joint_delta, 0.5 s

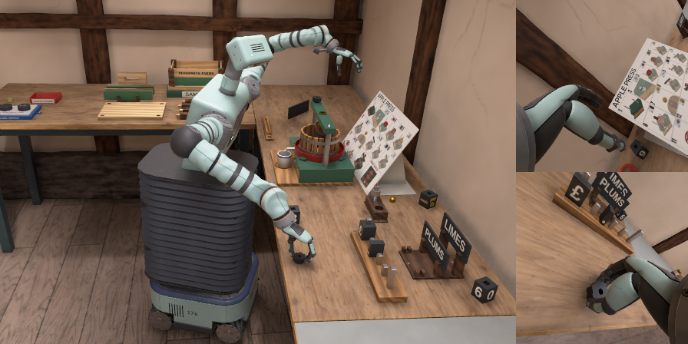R joints 84 117 -97 110 81 -30 50, 470 -534 800, 0 0 -100, 97 -23 0, 29, tips 13 17 104, 18 59 105, 3 60 105. L joints 62 114 -19 108 122 -60 32, 538 359 1112, 33 -9 -94, -91 24 -34, 71, tips 13 3 105, 18 -81 105, 3 -81 105. Torso joints 124. Base. Camera 561 -1702 1689, -17 87 -47, 98 21 3

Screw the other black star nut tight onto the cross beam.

R527542563522624411430485t501513497i500491498m500494498 L500501499500501502499501t501500500i500500500m500500500 B500500500
